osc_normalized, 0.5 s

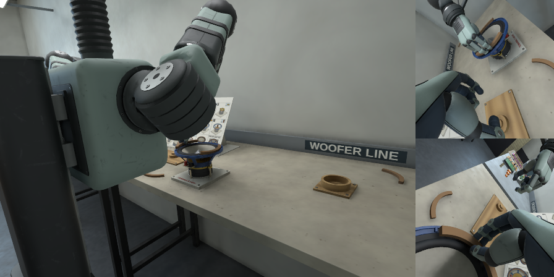R 414 182 130, 1 2 -100, 4 100 2, 6, tips 13 29 104, 20 47 105, 6 47 105, -8 36 47. L 412 379 171, 1 0 -100, -34 94 0, 27, tips 13 -12 91, 13 -66 92, 5 -37 62, -9 -34 55. Base. Camera -172 -507 351, 70 67 -23, 68 -73 -7

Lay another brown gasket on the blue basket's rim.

[0.003, 0.004, -0.018, -0.002, 0.002, 0.001, 1.00, 0.000, 0.000, 0.000, 0.000, 0.000, 0.000, 0.000, 0.000, 0.000, 0.000, 0.000, 0.000, 0.000, 0.000, 0.000, 0.000, 0.000, 0.000, 0.32, 0.000, 0.000, 0.000, 0.000, 0.000, 0.000, 0.000, 0.000, 0.000, 0.000, 0.000, 0.000, 0.000, 0.000, 0.000]
